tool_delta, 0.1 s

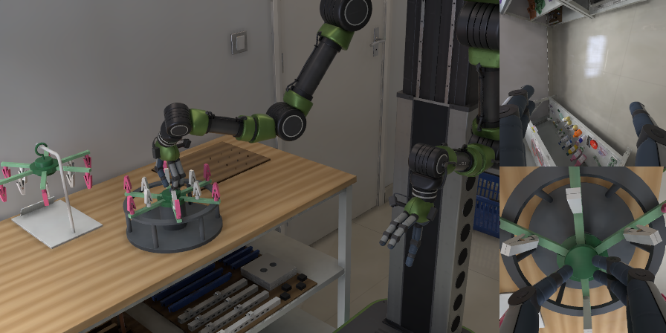R -282 806 1688, 0 100 0, 71 0 -71, 26, tips 0 -22 146, 12 21 147, -12 21 146. L 327 831 1301, -50 71 -50, 50 71 49, 126, tips 0 75 145, 12 -74 147, -12 -74 147. Base. Camera 955, -2 41 91, 100 5 0

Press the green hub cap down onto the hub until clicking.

R504493483500500495499t500500500i500500500m500500500 L500500500 B500500500
